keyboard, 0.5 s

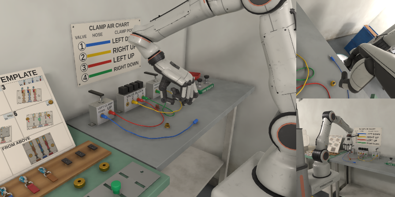R 115 382 870, 1 100 1, 97 0 -25, 12, tips 24 43 155, 25 90 156, 9 61 105, -14 57 94, -30 56 85. Base. Camera 479, 0 38 93, 100 0 0

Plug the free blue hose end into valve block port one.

> d53 f50 w4 e16 j1
